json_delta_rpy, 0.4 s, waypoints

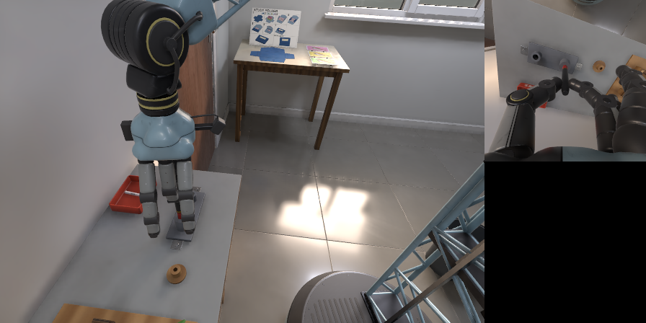R 647 -138 994, 0 0 -100, -7 100 0, 8, tips 0 -17 176, 30 95 176, 0 14 178, -30 95 176. Camera 551 212 1353, -8 -76 -64, -100 7 4

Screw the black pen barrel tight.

{"arm": {"position": {"x": -0.3, "y": -0.2, "z": 9.1}, "rotation": {"roll": -0.1, "pitch": -0.1, "yaw": -0.1}, "grip": 0.07, "thumb": {"thumb_x": 0.0, "thumb_y": -2.2, "thumb_z": 0.2}, "index": {"index_x": 0.0, "index_y": 0.1, "index_z": -0.1}, "middle": {"middle_x": 0.0, "middle_y": 1.4, "middle_z": 0.1}, "ring": {"ring_x": 0.0, "ring_y": -0.1, "ring_z": 0.1}}}
